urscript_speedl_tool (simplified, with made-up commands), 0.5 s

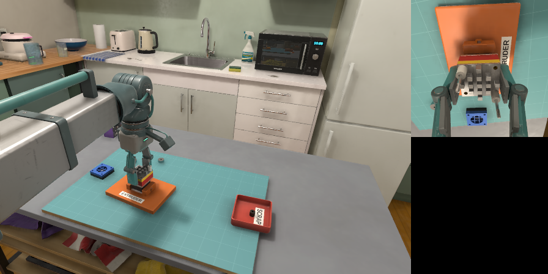R -156 403 541, 0 100 0, -43 0 -90, 47. Camera 1271, 2 47 88, 100 -4 0

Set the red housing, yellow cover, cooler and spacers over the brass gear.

speedl(in_tool([0.000, 0.000, 0.000, 0.00, 0.00, 0.00]), a=5)
rq_move(88)
